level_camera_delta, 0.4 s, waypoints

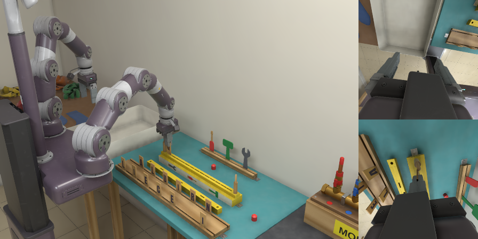R -74 904 1675, 1 99 13, 76 -10 64, 3. L -451 710 1793, 0 100 0, 64 0 -77, 94. Base. Camera 1860, -1 42 91, 100 2 0

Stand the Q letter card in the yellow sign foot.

R500500496500500500497 L500500500500500500500 B500499500
